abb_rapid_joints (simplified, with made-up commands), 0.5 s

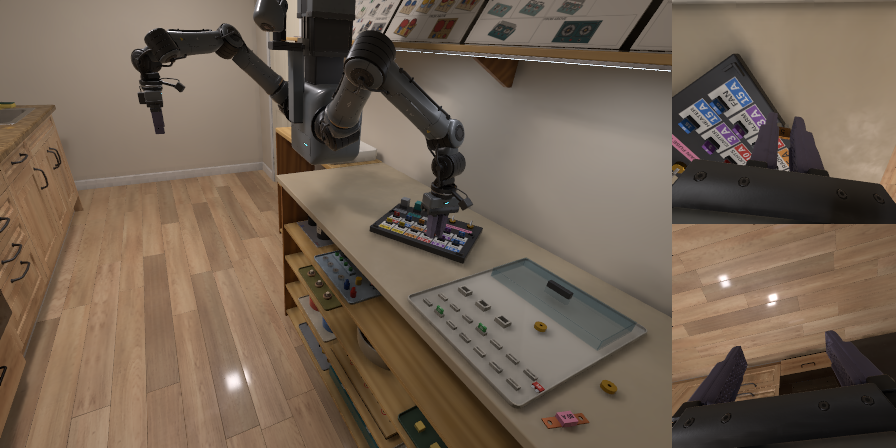R joints 136 5 -132 70 -75 55 145, 565 -113 279, 0 0 -100, 0 100 0, 94. L joints -20 135 -129 127 47 20 -26, -138 562 86, -1 0 -100, 99 -15 -1, 18. Torso joints 599. Base. Camera 510 1234 572, -38 -79 -47, -91 41 5
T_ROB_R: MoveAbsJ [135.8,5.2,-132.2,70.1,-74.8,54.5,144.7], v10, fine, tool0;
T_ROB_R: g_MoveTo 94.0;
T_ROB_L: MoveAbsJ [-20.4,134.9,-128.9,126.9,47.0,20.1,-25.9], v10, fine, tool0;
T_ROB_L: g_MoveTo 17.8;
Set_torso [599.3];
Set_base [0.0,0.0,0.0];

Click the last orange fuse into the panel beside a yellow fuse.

T_ROB_L: MoveAbsJ [-36.8,135.5,-115.3,133.4,38.5,25.1,-54.3], v150, fine, tool0;
T_ROB_L: g_MoveTo 0.0;
Set_base [0.2,-0.1,0.0];
